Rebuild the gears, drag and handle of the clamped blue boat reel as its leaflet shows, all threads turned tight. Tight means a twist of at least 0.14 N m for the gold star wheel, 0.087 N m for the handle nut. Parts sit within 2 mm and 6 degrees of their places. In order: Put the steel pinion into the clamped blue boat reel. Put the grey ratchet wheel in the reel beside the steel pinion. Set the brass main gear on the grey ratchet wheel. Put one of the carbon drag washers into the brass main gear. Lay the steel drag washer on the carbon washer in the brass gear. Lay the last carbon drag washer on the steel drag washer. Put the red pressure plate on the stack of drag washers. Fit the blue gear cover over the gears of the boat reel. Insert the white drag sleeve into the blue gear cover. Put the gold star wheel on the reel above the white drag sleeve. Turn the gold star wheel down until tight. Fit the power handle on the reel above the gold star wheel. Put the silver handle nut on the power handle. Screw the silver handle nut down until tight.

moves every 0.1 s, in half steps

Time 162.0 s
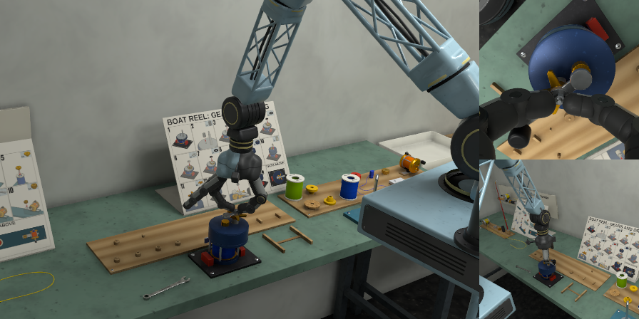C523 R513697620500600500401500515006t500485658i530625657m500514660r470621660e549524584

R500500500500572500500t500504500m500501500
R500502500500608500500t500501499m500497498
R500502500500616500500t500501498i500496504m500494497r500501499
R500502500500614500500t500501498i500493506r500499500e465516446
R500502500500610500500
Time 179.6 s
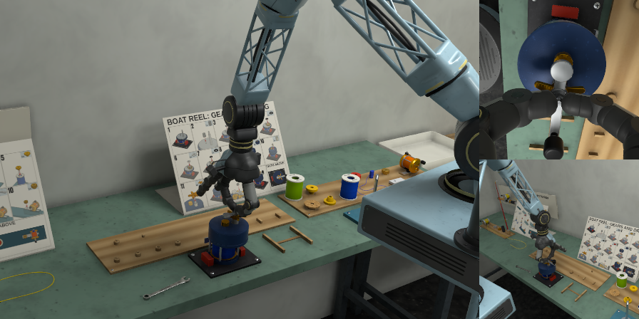C523 R513697620500600500438500578003t500486658i530620660m500512660r470622660e543526574

R501500499500504500500i500497502
R501502499500504500500t500503498r500497503
R503502500500506500500i500497502m500493497r500496503
R501502501500506500500t500504497i500498502m500492496r500495504
R501502501500506500500i500498502m500491496r500498502
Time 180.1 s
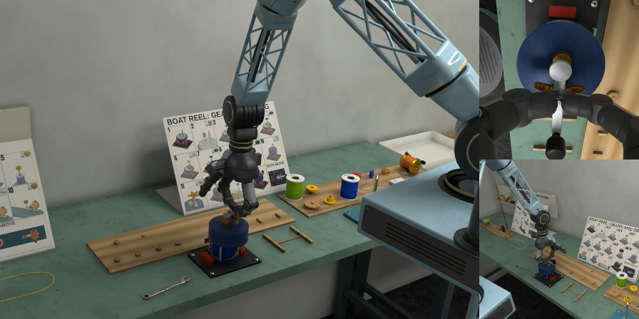C523 R513697620500600500441500581003t500486658i530617663m500512660r470617663e542527573

R503502500500512500500t500505497i500498502m500491495r500498501
R501502499500546500500
R501502499499586499500t500506497i500498502m500489495r500499501
R501502499499602499500t500507496i500498502m500488494r500498501
R501502499500600500500
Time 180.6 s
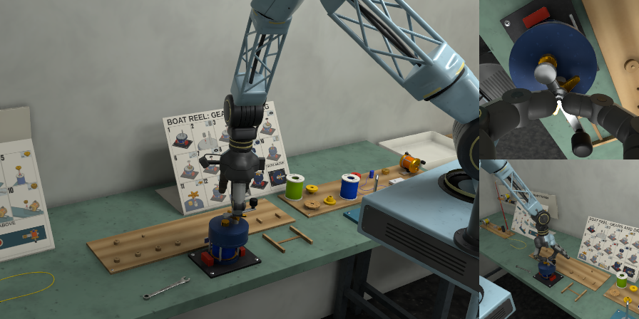C523 R513697621500600500499500600004t500486658i530615665m500513661r470614665e538529567

R501502499500566500500t500508495i500500499m500486492r500498501e479516464
Ri500502498r500498501
R501502499501504499500i500501499m500485491
Rt500509494i500497502m500484491r500497502
hold
